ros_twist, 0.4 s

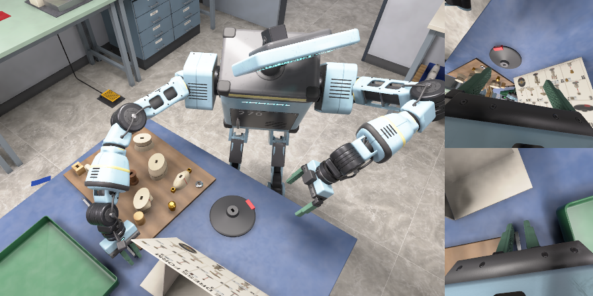R 671 -395 20, 24 35 -91, 82 -57 0, 22. L 489 110 201, 13 -55 -82, 98 21 1, 110. Base. Camera 1066 -51 1092, -64 -8 -76, -11 99 0

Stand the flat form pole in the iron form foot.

right_twist: {linear: {x: 0.024, y: -0.032, z: 0.024}, angular: {x: 0.00, y: 0.00, z: 0.00}}
right_gripper: {position: 0.022}
left_twist: {linear: {x: 0.000, y: 0.000, z: 0.000}, angular: {x: 0.00, y: 0.00, z: 0.00}}
left_gripper: {position: 0.110}
cmd_vel: {linear: {x: 0.000, y: 0.000}, angular: {z: 0.000}}
